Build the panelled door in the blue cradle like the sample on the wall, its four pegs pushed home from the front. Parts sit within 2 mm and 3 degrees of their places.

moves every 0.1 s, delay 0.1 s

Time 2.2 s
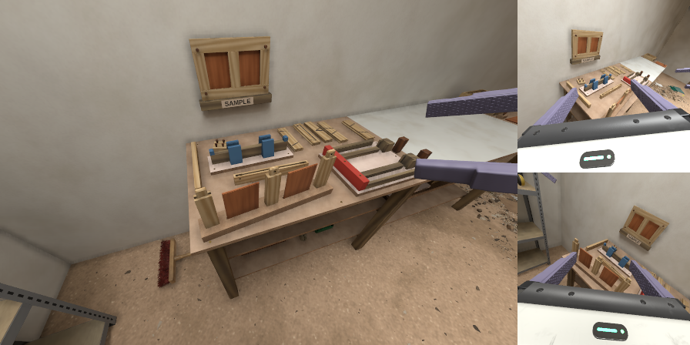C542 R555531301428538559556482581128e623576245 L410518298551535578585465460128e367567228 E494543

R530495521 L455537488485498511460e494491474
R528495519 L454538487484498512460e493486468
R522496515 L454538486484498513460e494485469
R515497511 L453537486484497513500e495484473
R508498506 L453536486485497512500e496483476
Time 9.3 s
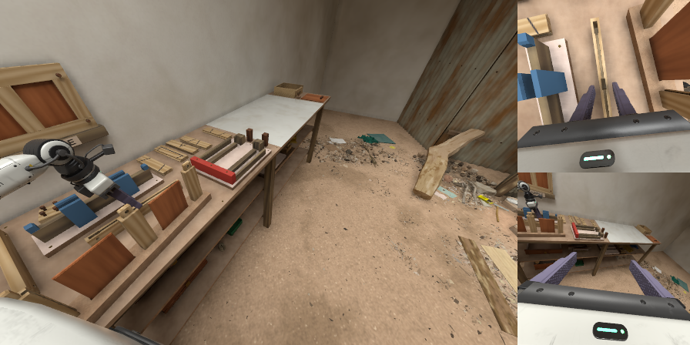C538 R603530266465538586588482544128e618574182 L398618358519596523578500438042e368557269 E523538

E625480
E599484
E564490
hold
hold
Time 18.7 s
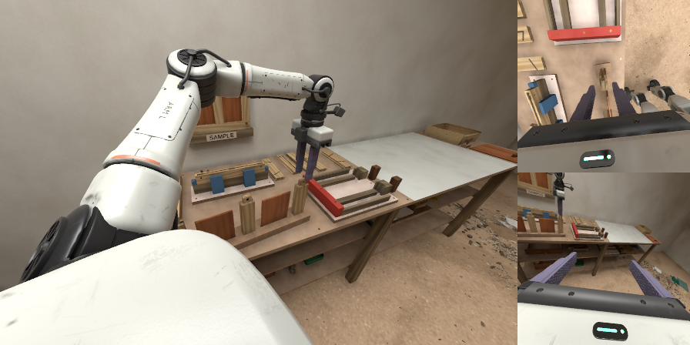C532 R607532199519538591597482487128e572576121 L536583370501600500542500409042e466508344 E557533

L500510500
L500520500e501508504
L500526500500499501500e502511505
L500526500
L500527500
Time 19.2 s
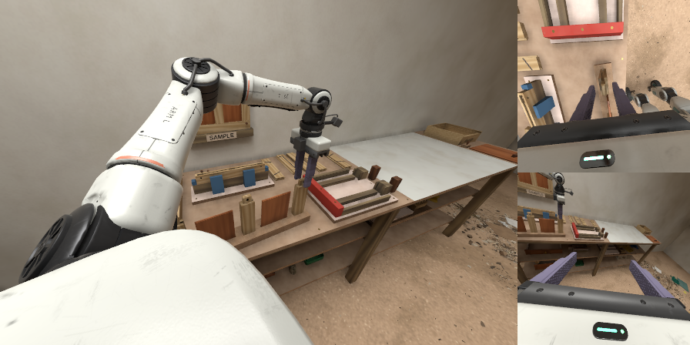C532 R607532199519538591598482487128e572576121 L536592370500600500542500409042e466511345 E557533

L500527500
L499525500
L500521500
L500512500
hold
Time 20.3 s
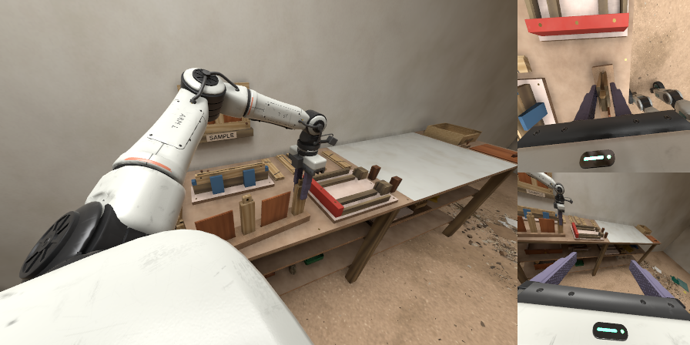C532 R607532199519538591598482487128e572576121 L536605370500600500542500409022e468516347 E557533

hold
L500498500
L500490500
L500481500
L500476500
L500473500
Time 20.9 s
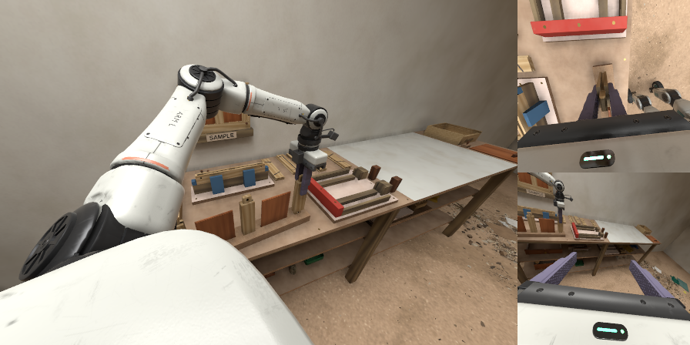C532 R607532199519538591598482487128e572576121 L536601370500600500543500409021e467514346 E557533

L500469501500498500500e498492497
L499467503500495500500e499492497
L497475507500490500500
L496484511500485500500
L495490513500482501500
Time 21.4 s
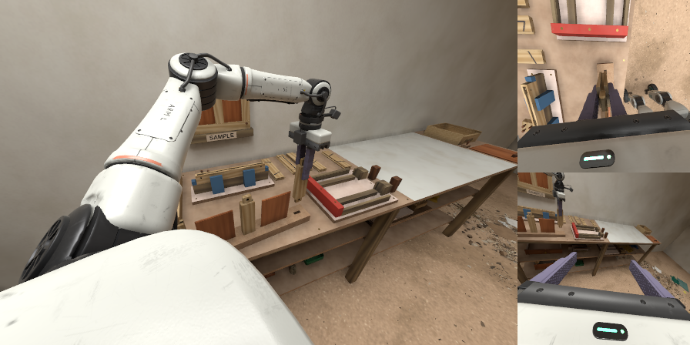C532 R607532199519538591597482487128e572576121 L535585373500600500552500415021e466510345 E557533

L496490513500482501500
L496489512500482500500
L495489512501482500500
L494490512501482500500
L495490513500482500500
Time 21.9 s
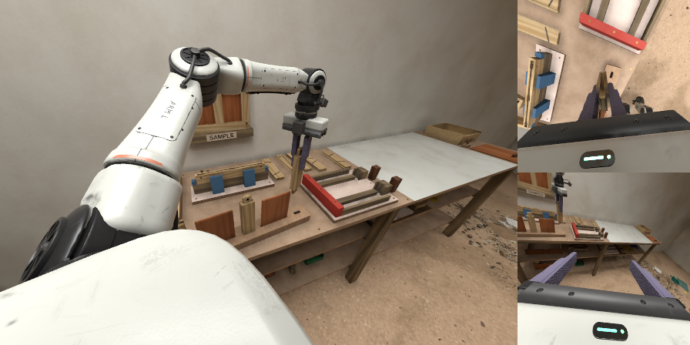C532 R607532199519538591597482487128e572576121 L533579379500600500576500435021e467507343 E557533

L496489513500482500500
L495490512500483500500
L495490512501483500500
L495489512501482500500e504501501
L495489512500482500500
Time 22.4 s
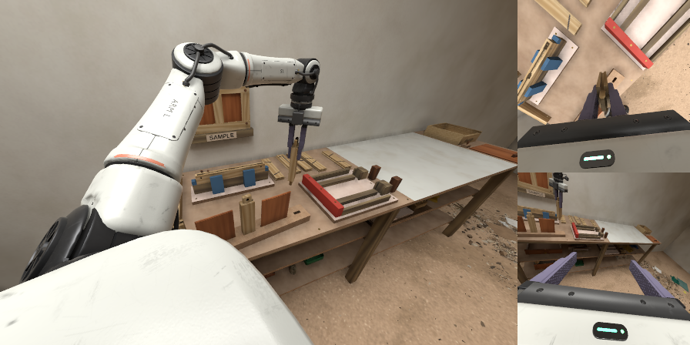C532 R607532199519538591597482487128e572576121 L530574386500600500593500464021e469506343 E557533

L495490513500482500500
L495490513500482500500
L495489512500482500500
L495490512500483500500
L496491511501484500500
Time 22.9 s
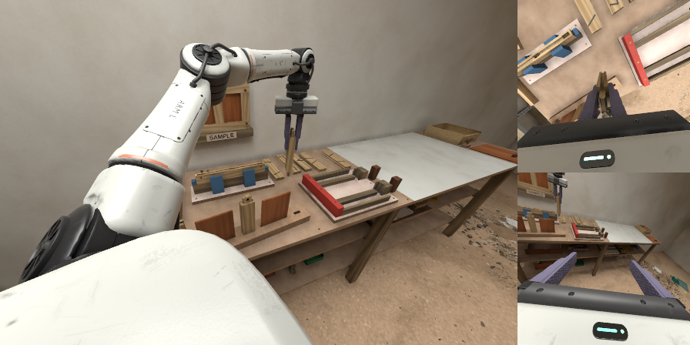C532 R607532199519538591597482487128e572576121 L528568393500600500600500498021e472506342 E557533

L497493509501488501500
L498494506500492501500
L499497503500495500500
hold
hold
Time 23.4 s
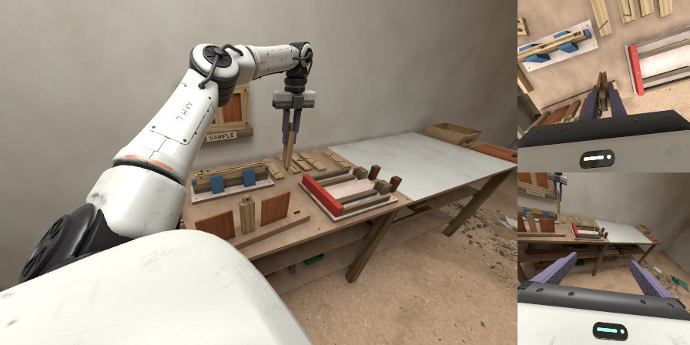C532 R607532199519538591598482487128e572576121 L526565397500600500598500519021e476507342 E557533

hold
B501500501
B507500507
B518500518
B532501531
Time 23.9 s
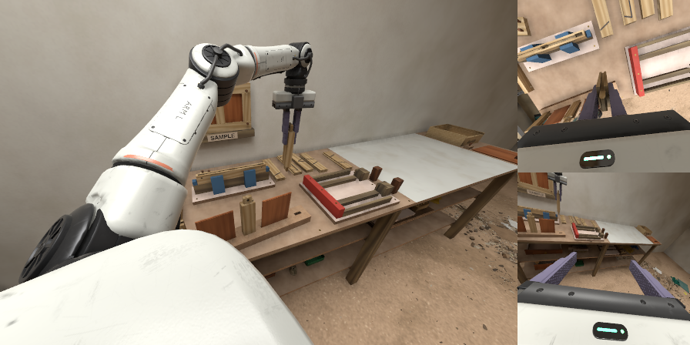C532 R607532199519537591597482487128e571576120 L526564397500600501598500519021e477507342 E557533

R503501503 L501502502499500500500 B544502542
R502501503 L500502502 B553502551
L499501501 B558503557
R500500501 B561504561
B562504561
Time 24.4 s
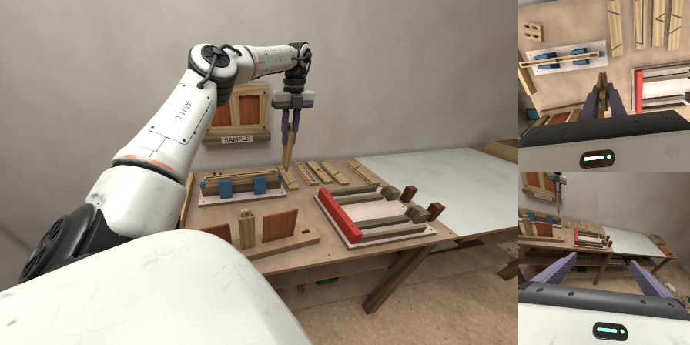C532 R607532199519538591598482487128e567576117 L526565397500600500598500519021e476507340 E557533

B559503558
B553502552
B544502544
B534501533
L499499499 B521501521
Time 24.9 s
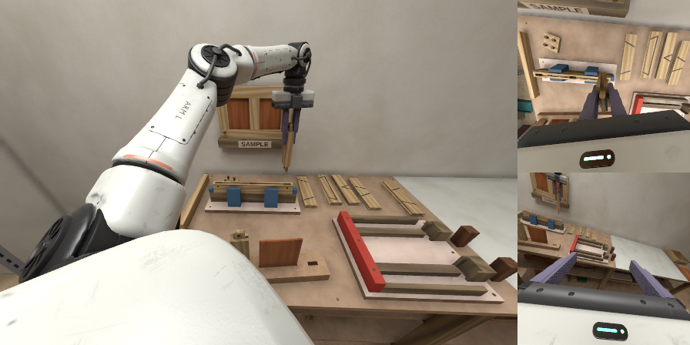C533 R607532199519538591598482487128e569576118 L526565397500600500598500519021e475507340 E557533

B508500509
R498499497 L500498498
hold
hold
R501501501
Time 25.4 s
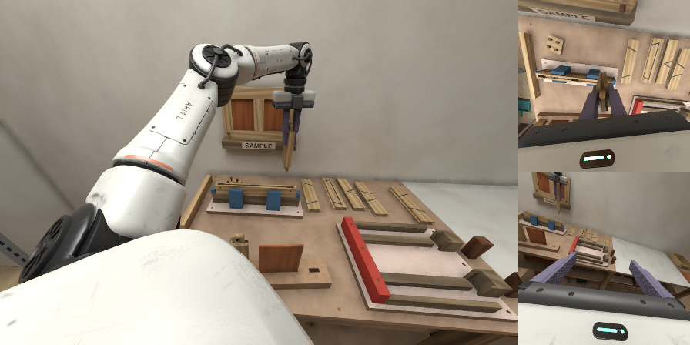C532 R607532199519537591597482487128e572576121 L526565397500600500598500519021e476507342 E557533

hold
hold
hold
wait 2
L500500499500496500500
L501500497500491500500
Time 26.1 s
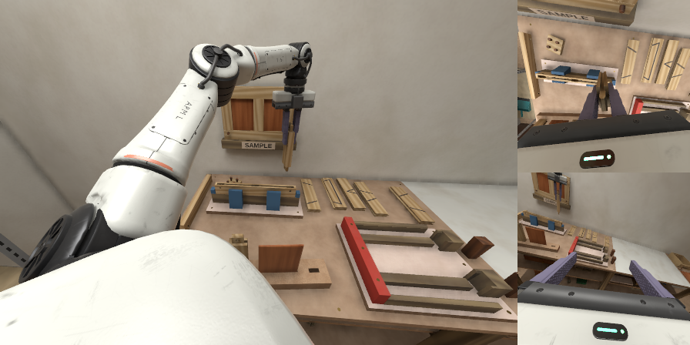C532 R607532199519538591598482487128e572576121 L526565397500600500598500519021e476507342 E557533

L502499496500486500500
L502499495500483500500
L502500494500482500500
L502500494500482500500
L501500494500482500500
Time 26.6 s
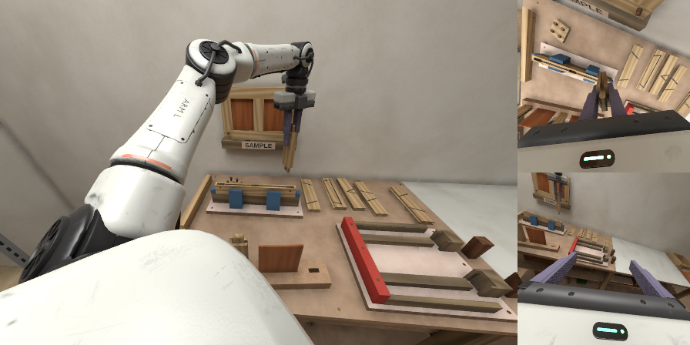C532 R607532199519538591598482487128e572576121 L527565394500600500590500543021e475505341 E557533

L502499494500481500500
L502499494500481500500
L502500494500481500500
L502500494500482500500
L502500494500482500500
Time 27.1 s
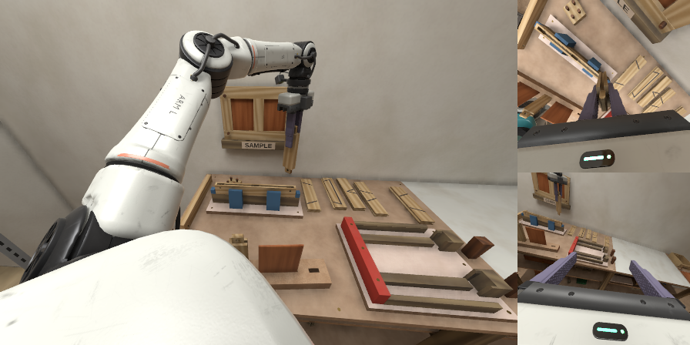C532 R607532199519538591598482487128e572576121 L528565392500600500572500570021e473502340 E557533

L502499494500481500500
L502499494500481500500
L502500494500481500500e498499500
L502500495500481500500
L501500495499481500500
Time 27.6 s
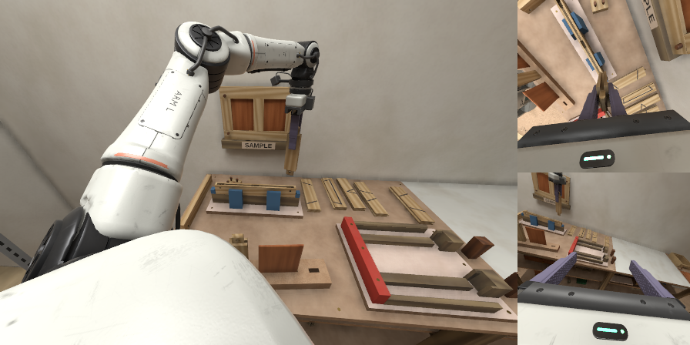C532 R607532199519538591597482487128e572576121 L529565388500600500539500592021e472500339 E557533

L502501494499482500500e497499499
L502509495500485500500e494503503
L501517496500488500500e494506505
L500523498500493500500
L500522499
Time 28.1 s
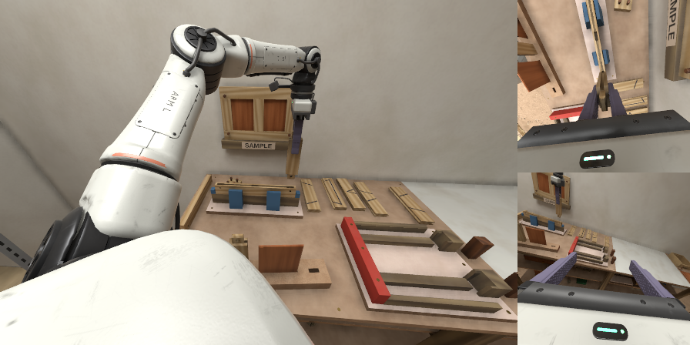C532 R607532199519538591597482487128e572576121 L530569385500600500510500600021e471501340 E557533

L500513500
hold
L500500500
hold
L500501500
L500504500
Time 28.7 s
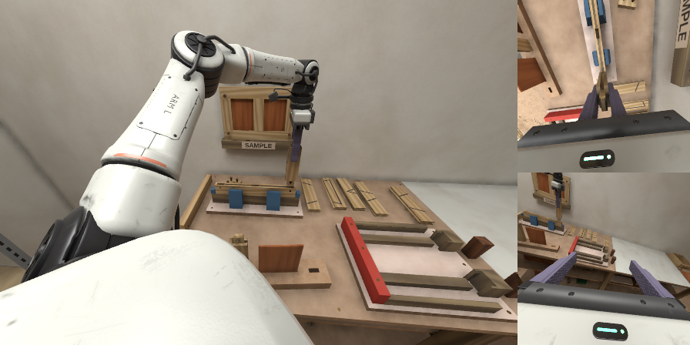C532 R607532199519538591597482487128e572576121 L530575385500600500508500600021e470503340 E557533

L501508500
L501510500
L500510500
L499510500
L499513500
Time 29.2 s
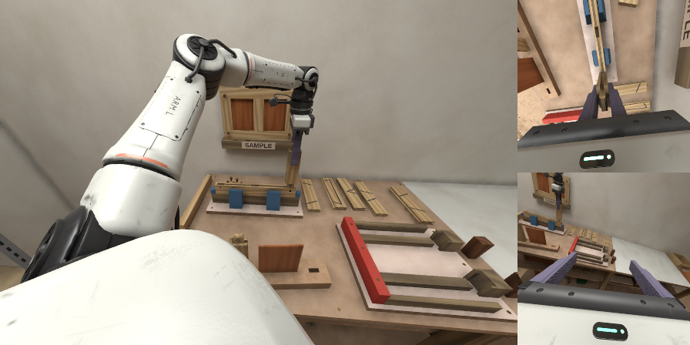C532 R607532199519538591597482487128e572576121 L530579385500600500508500600021e470504341 E557533

L499518501
L498521501498500501500
L498520501
L497518501
L497513501
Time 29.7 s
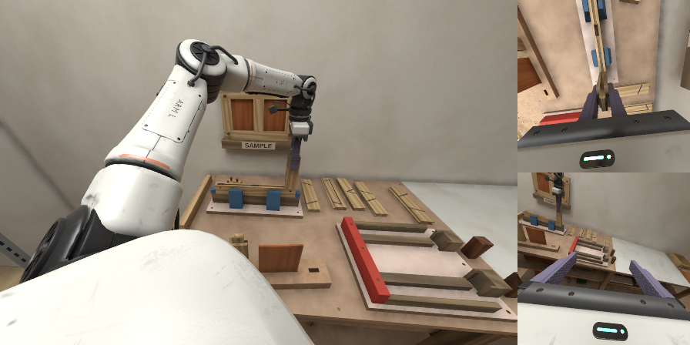C532 R607532199519537591597482487128e572576121 L530584386500600499508501600021e470505342 E557533

L497512501
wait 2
L498506501
L500501500500500500521
L500500500
hold
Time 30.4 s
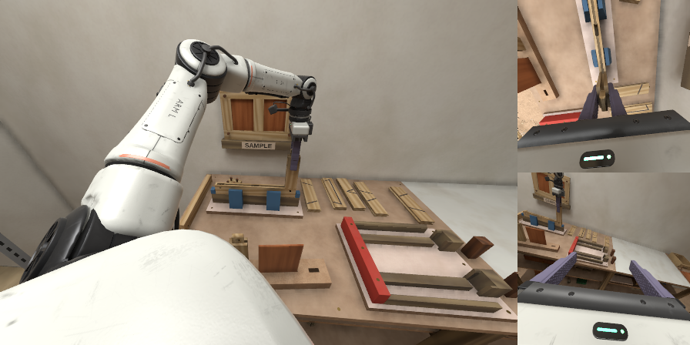C532 R607532199519537591598482487128e572576121 L530584386500600500508500600021e470505342 E557533

hold
L500499500
hold
L500498500
L500490500
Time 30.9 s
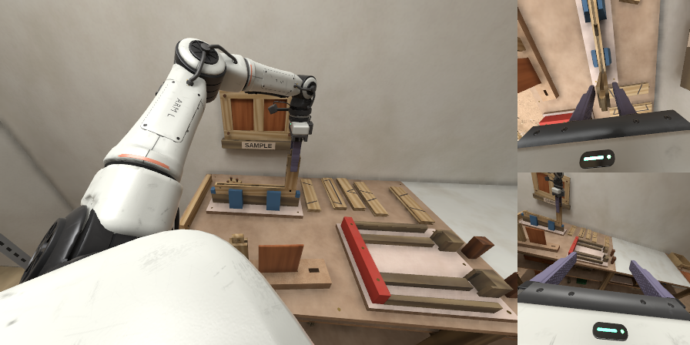C532 R607532199519538591597482487128e572576121 L530584385500600500508500600042e470505342 E557533

L500480500
L500472500
L500469500
L501469500e503494496
L501468500e504494496
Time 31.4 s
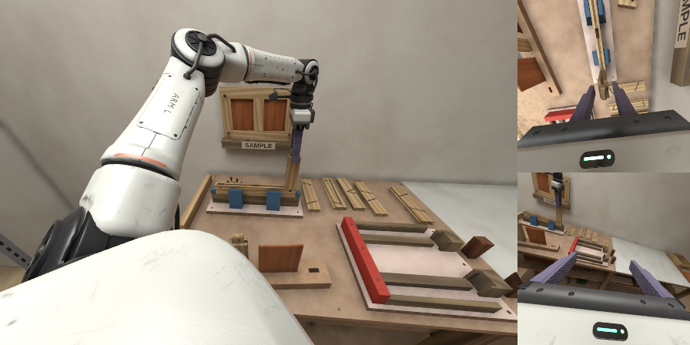C532 R607532199519538591597482487128e572576121 L530574385500600500508500600042e470501340 E557533

L499467500e506492494
L497468498500501501516e505491493
L483479492501504504500e490490494
L468492486503508508500e472488495
L458504483504511510500
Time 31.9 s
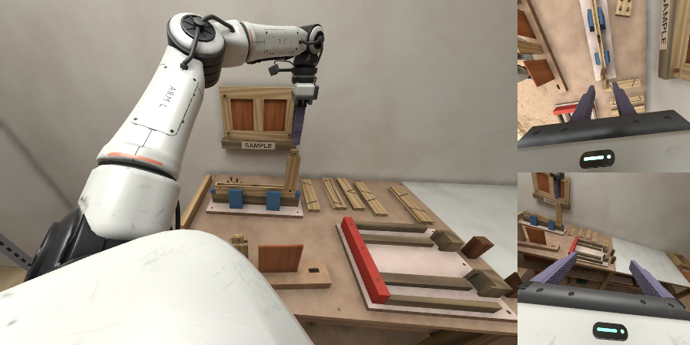C532 R607532199519538591598482487128e571576121 L527557384498600501511500599049e470497337 E557533

L456511481504512510500
L457513481503511510500
L461512483503510509500
L469510487502508508500
L479507490501506506500
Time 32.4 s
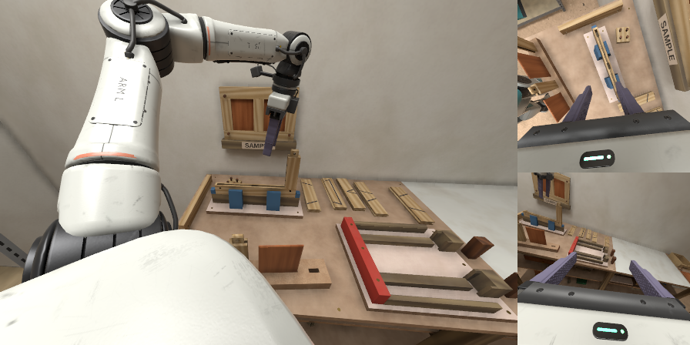C532 R607532199519538591598482487128e572576121 L505561375482598511531495595058e449494334 E557533

L489503495
hold
hold
hold
B498500499
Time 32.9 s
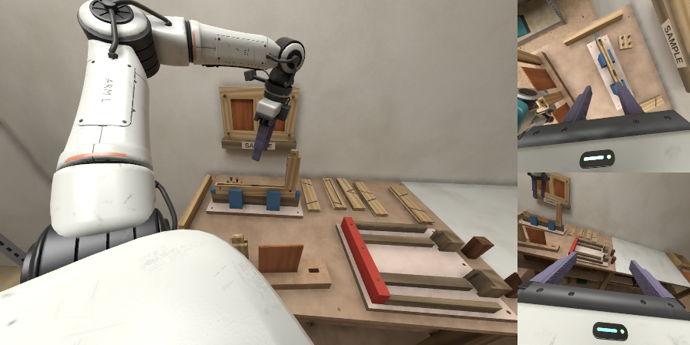C532 R607532199519538591598482487128e572576121 L499563372478597513536496593058e445494334 E557533

B493500495
B487500489
B479500483
B472501477
L500500499 B465501472
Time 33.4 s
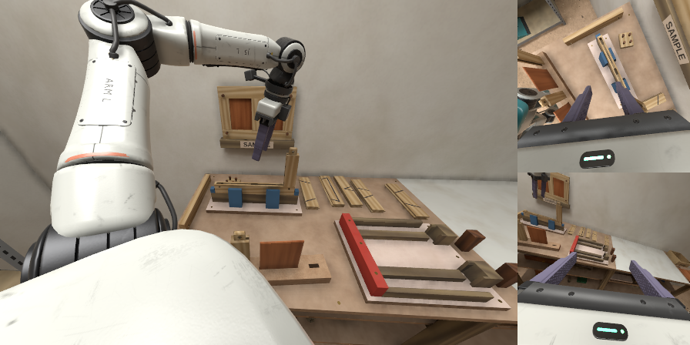C533 R607532199519538591598482487128e571576121 L499563372477597513536496593058e445494333 E557533

B459501467
R499500499 B454501463
R499500498 L500499499 B449502458
B444503454
B439503451
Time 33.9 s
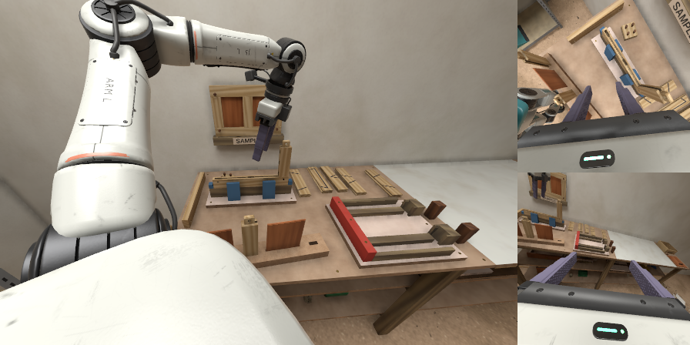C532 R607532199519538591598482487128e571576121 L499563372477597513536496593058e445494334 E557533

B436503448
B433503445
L500500500 B431504444
L500500500500501500500 B430504443
B429504442
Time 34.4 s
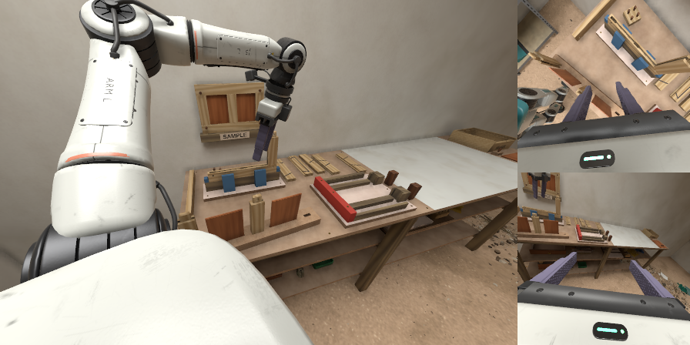C532 R607532199519537591598482487128e571577121 L499563372477597513536496593058e445494334 E557533

B428504441
B429504442
B431504443
B433503445
B435503447
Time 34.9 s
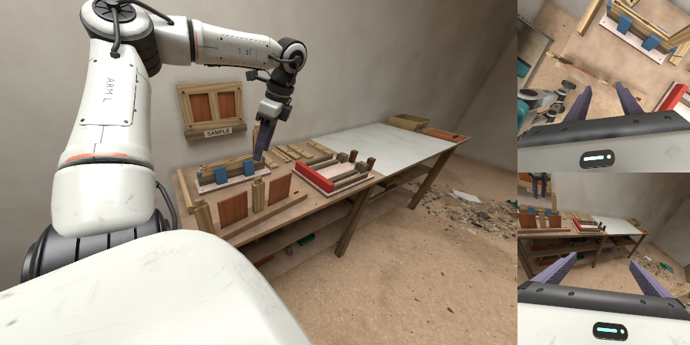C532 R607532199519537591597482487128e572577121 L499563372477596513537496593058e446494334 E557533

B438503450
B443503453
B448502457
B453501462
B458501466
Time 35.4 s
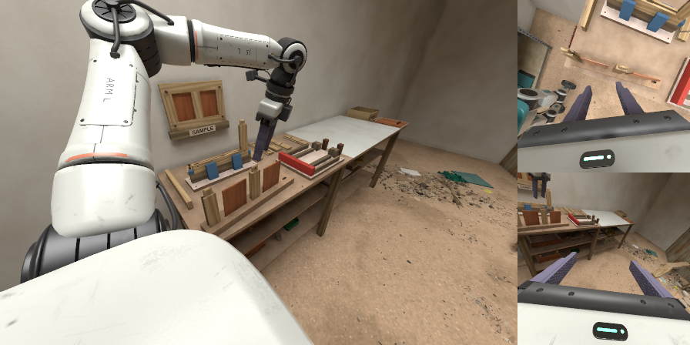C532 R607532199519537591597482487128e572577121 L500563372477597513537496593058e446494334 E557533

B464501471
L499501501 B470501476
R501500502 B477500482
B485500487
L500500501500499500500 B492500493
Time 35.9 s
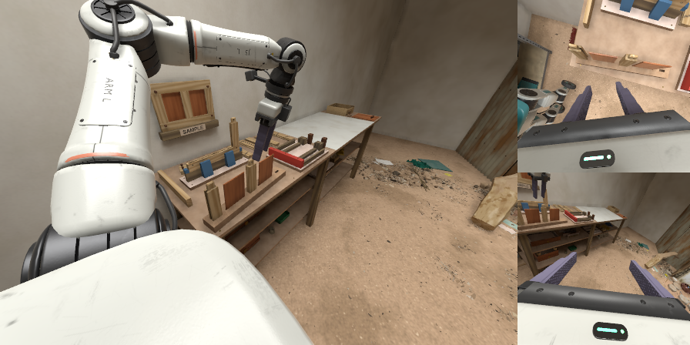C532 R607532199519537591597482487128e572577121 L499563372477597513537496593058e446494334 E557533

hold
L500501501500500500500
hold
hold
R500500500
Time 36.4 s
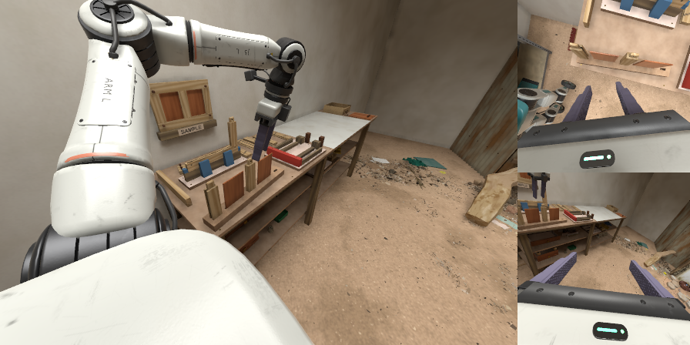C532 R607532199519538591597482487128e572576121 L499563372477597513537496593058e445494334 E557533

hold
hold
L489503495501503503500
L477507489502506505500
L464510483503509508500
L456512480504512510500
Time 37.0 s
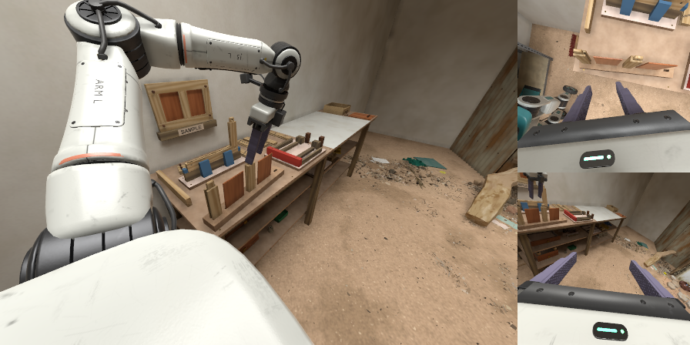C532 R607532199519538591598482487128e572576121 L492565369474595517543496590058e441495333 E557533

L453513478504513511500
L453514479504512512500e469502484
L458520487503509510500e476499484
L466525496501506507500
L478525502500503503500
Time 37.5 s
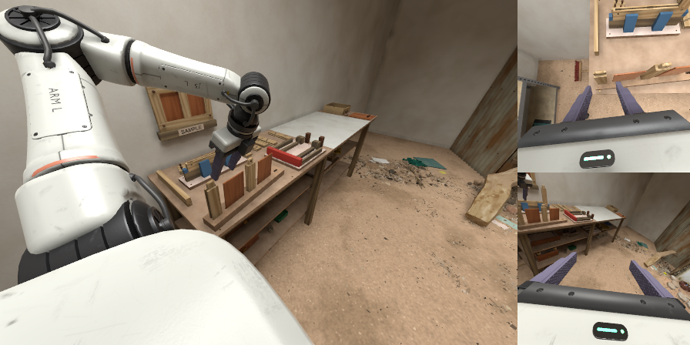C532 R607532199519538591598482487128e572576121 L470573360463588530560498580058e423498326 E557533

L487521505500501501500
L494512504
hold
hold
hold
L497508503
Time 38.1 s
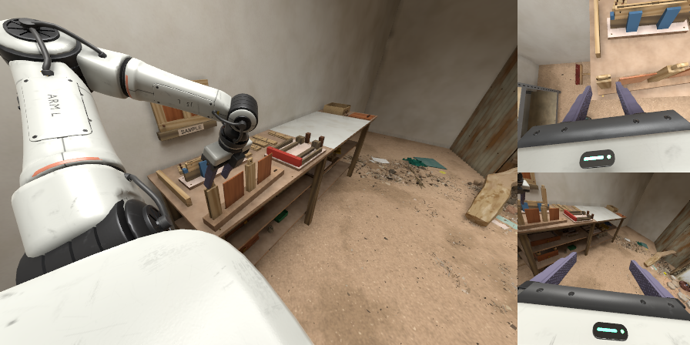C532 R607532199519538591598482487128e572576121 L463582361461587531563500578058e419501326 E557533

L493516505
L491520507
L491521507
L491522508
L490522508
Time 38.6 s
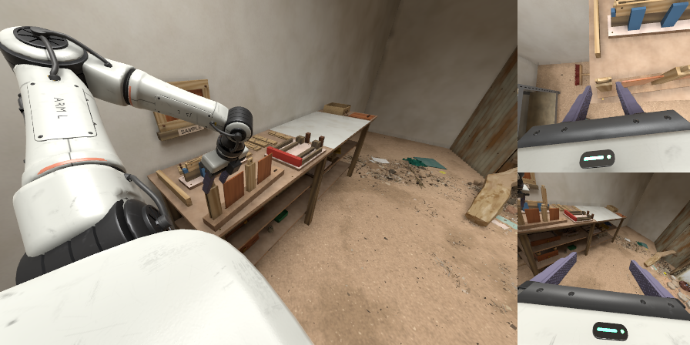C532 R607532199519538591598482487128e572576121 L460590364461587531562500578058e419503327 E557533

L490522508
L491521507500500500500
L492519506
L493516506
L496509503
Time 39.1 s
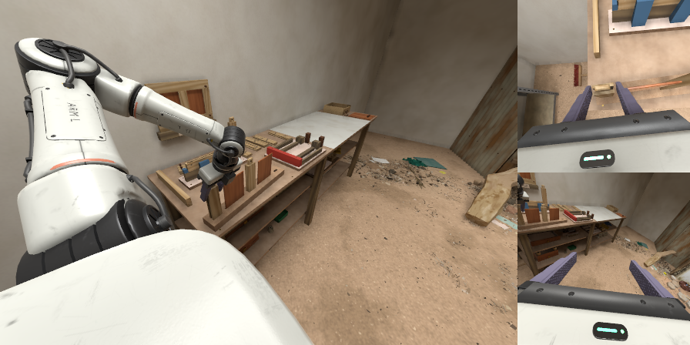C532 R607532199519538591598482487128e572576121 L455601368461587531562500578058e419506329 E557533

L499503501
hold
L500500500500500500460
L500500500500500500460
L500500500500500500460
L500500500500500500460
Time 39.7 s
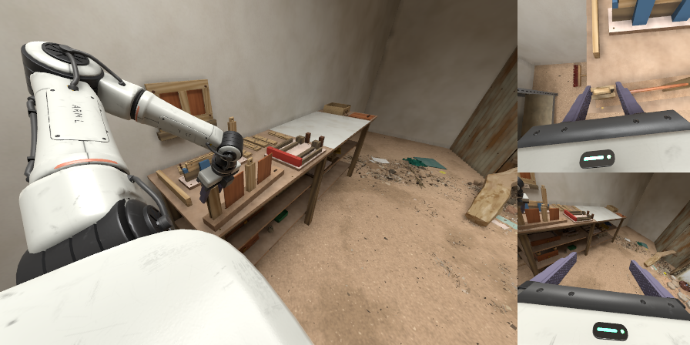C532 R607532199519538591598482487128e572576121 L454604369461587531562500578058e419507330 E557533

L500500500500500500490
L500500500500500500490
L500498500500500500490
L500491500
L500483500
L500478500
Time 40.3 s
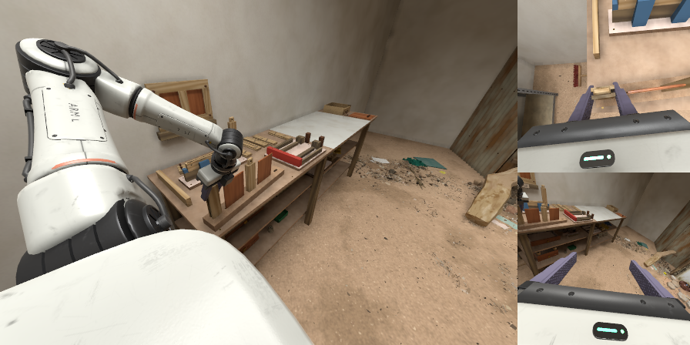C532 R607532199519538591598482487128e572576121 L454601369461587531562500578045e418506329 E557533

L500475500
L500472501
L499469503
L494467514500501500500
L490466525500502500500
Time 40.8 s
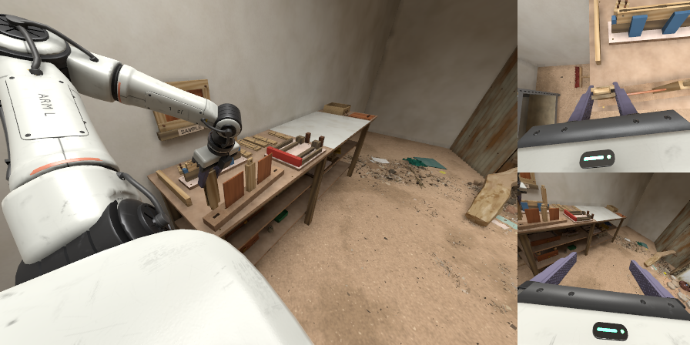C532 R607532199519538591597482487128e572576121 L453586370461587531563500578045e416500323 E557533

L487468532500503500500
L486469534500503501500
L487471533501503501500
L489473531501503500500
L491478524501503500500
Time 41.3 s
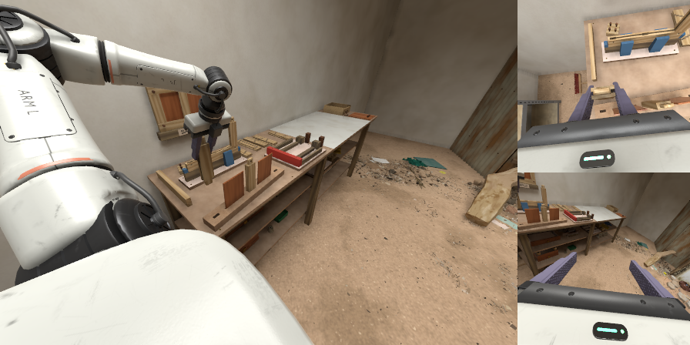C532 R607532199519538591598482487128e572576121 L447569388463587533567500575045e414498319 E557533

L493485516
L496493508
hold
hold
hold
B501500501
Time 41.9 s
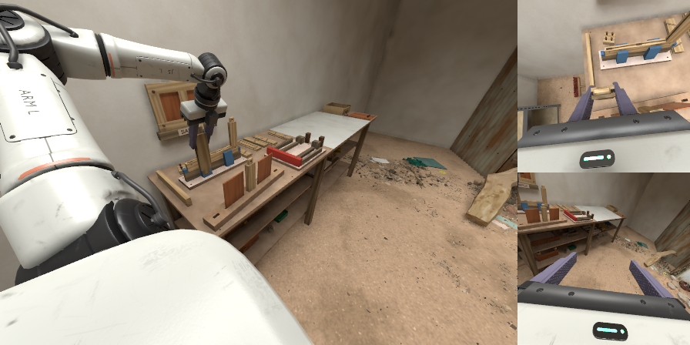C532 R607532199519538591598482487128e572576121 L444564394463587534568500573045e415498319 E557533

B507500507
B518500518
B531501531
B543502542
R502501503 L500501501 B552502551
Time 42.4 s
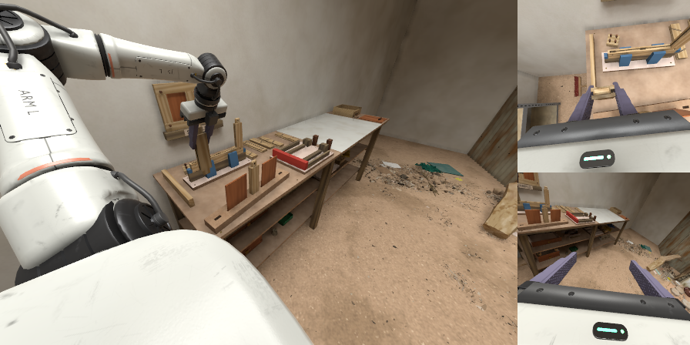C532 R607532199519537591597482487128e568576118 L444564394464587534568500573045e415498319 E557533

B558503558
B561504562
B562504563
B561503561
B556503556
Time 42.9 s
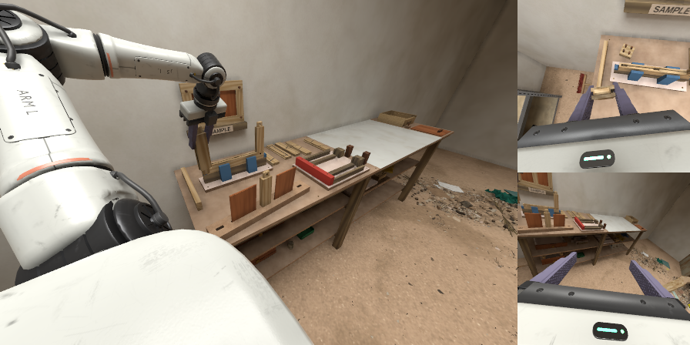C532 R607532199519538591598482487128e566576117 L444564394463587534568500573045e414498319 E557533

B548502549
B538502539
B527501528
R498499498 L500499499 B514500515
R498499497 L501499499
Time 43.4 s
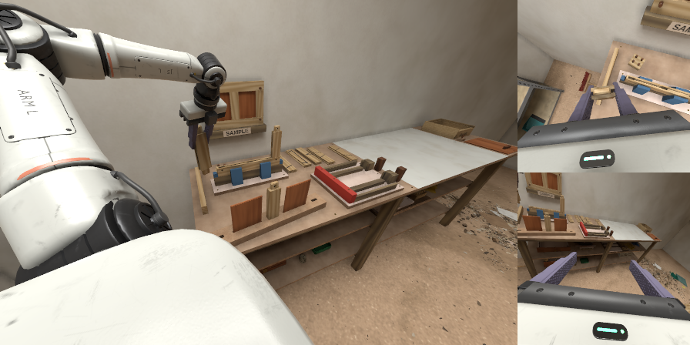C533 R607532199519538591598482487128e571576120 L444564393463587534568500573045e414498319 E557533

hold
hold
L500500501
hold
L500499500
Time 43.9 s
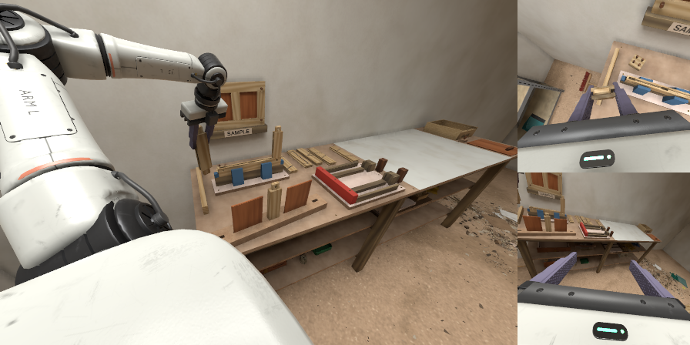C532 R607532199519538591598482487128e572576121 L444564394463587534568500573045e415498319 E557533

hold
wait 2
L508500509500503500500
L518500520500506500500
L528500531500508500500
L534500538500511500500
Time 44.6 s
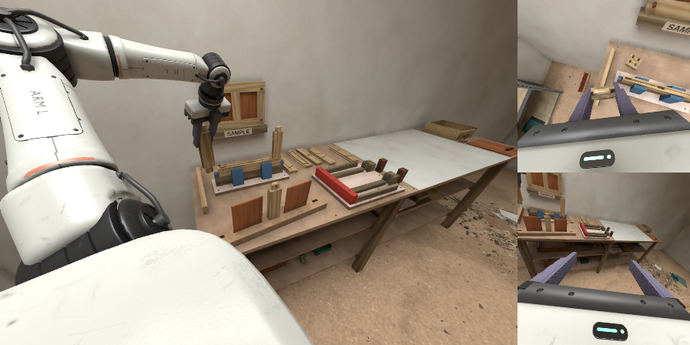C532 R607532199519538591597482487128e572576121 L448564398465587535571500570045e418499323 E557533

L537500541501512500500
L538500542501512500500
L539500542501513499500
L540499543501513499500
L539498543502513499500
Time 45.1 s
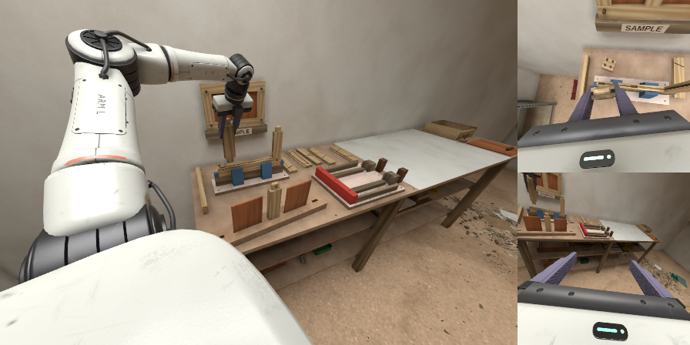C532 R607532199519538591597482487128e572576121 L468564419472587541584501554045e435503336 E557533

L539500541502512500500
L534508535501511500500
L527517527501509499500
L515521516
L505520506501502500500
